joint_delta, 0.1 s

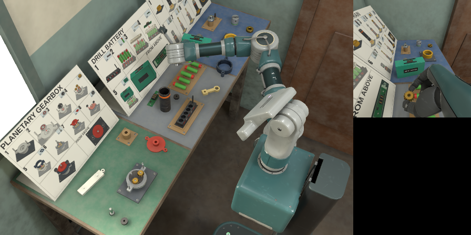R joints 103 61 -108 93 -132 96 -26, 603 -458 157, 54 -21 -82, -36 -93 0, 11, tips 16 28 125, 15 64 125, 6 45 66, -10 42 59, -22 41 53. Torso joints 669. Base. Camera 39 548 1265, 29 -51 -81, -88 -47 -2

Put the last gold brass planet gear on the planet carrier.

R518459489541524530537489t501507499i501493498m500500500r500500500l500500499 T497 B500500500
